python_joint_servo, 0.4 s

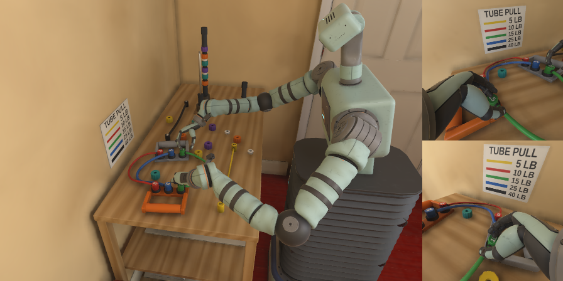R joints 59 27 -34 73 70 -58 59, 655 -31 65, -7 62 -79, 100 8 -2, 32, tips 13 17 104, 18 61 105, 4 61 105. L joints 41 50 -29 96 70 -53 67, 602 185 64, 6 -61 -79, -100 -8 -1, 31, tips 12 -17 104, 18 -61 106, 4 -61 105. Torso joints 180. Base. Camera 362 967 773, 15 -82 -55, -98 -17 -1
right.servo_j([1.026, 0.478, -0.596, 1.278, 1.217, -1.006, 1.037])
right.gripper.move(0.032)
right.move_thumb(0.013, 0.017, 0.104)
right.move_index(0.018, 0.061, 0.105)
right.move_middle(0.004, 0.061, 0.105)
left.servo_j([0.714, 0.876, -0.499, 1.680, 1.225, -0.931, 1.172])
left.gripper.move(0.031)
left.move_thumb(0.012, -0.017, 0.104)
left.move_index(0.018, -0.061, 0.106)
left.move_middle(0.004, -0.061, 0.105)
torso.move(0.180)
base.move(0.000, 0.000, 0.000)

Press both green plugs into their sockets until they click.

right.servo_j([1.027, 0.454, -0.602, 1.215, 1.219, -0.970, 0.984])
right.gripper.move(0.031)
right.move_index(0.018, 0.062, 0.105)
left.servo_j([0.716, 0.849, -0.512, 1.632, 1.218, -0.904, 1.133])
left.move_thumb(0.013, -0.017, 0.104)
left.move_index(0.017, -0.061, 0.106)
torso.move(0.179)
